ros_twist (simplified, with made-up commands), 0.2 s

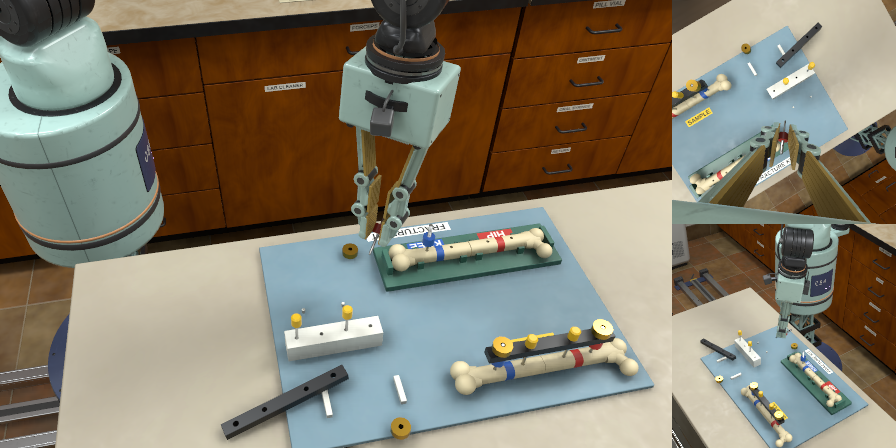R 505 -466 146, -9 -8 -99, -79 61 2, 17. Base. Camera 330 -1070 775, 13 69 -71, 98 -18 1

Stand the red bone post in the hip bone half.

twist: {linear: {x: 0.179, y: 0.011, z: -0.006}, angular: {x: 0.59, y: -0.46, z: -0.06}}
gripper: {position: 0.009}
cmd_vel: {linear: {x: 0.000, y: 0.000}, angular: {z: 0.00}}
